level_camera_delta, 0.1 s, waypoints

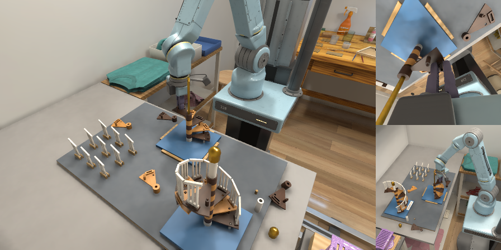R -30 425 628, 0 100 -1, -42 1 91, 9. Base. Camera 566, -1 64 77, 100 1 0

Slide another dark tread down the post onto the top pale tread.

R500504500500500500491
